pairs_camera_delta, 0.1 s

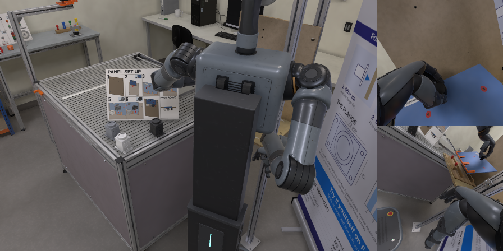R 338 189 1322, 0 83 56, -26 -54 80, 96, tips 17 -13 122, 29 106 123, 6 107 125, -18 107 121. L 308 -249 1666, 51 64 57, -62 74 -27, 27, tips 15 -24 124, 25 -66 124, 6 -70 124, -13 -42 57. Base. Camera 1854, 0 -82 -57

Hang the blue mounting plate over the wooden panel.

R: position x=+0 y=+1 z=-1 rotation rx=+0.1 ry=+0.0 rz=+0.0 | L: position x=+6 y=-38 z=-43 rotation rx=+6.0 ry=+4.3 rz=-4.4 grip=-15 thumb thumb_x=+6 thumb_y=-34 thumb_z=-13 index index_x=-1 index_y=+14 index_z=-4 middle middle_x=+0 middle_y=+14 middle_z=-5 ring ring_x=+0 ring_y=+0 ring_z=+0 | base forward=+0 left=+0 turn_left=+0.0
